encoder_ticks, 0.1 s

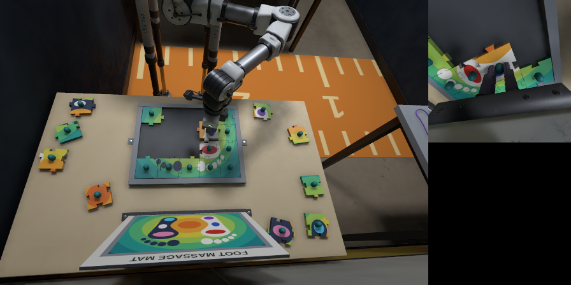R joints -78 94 87 124 84 90 56, 623 109 52, 0 -1 -100, -98 21 0, 17. Torso joints 560. Base. Camera 999 30 711, -43 13 -89, 5 99 12
1157,3120,3032,3458,3006,3076,2689,17,560,0,0,2048

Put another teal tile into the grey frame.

1158,3120,3038,3460,3014,3073,2681,0,560,0,0,2048
